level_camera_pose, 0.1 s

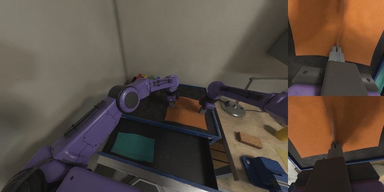R 399 551 394, 0 100 0, 28 0 96, 3. L 205 548 448, 22 97 -6, -28 0 -96, 3. Base. Head 15 45. Camera 1525, 0 71 71, 100 0 0
R600638349500600500528500596003 L551637362522597494472500404003 B500500500 E500500

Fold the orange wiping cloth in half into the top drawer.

R600635348500600500528500596005 L551634362522597493472500404005 E499500
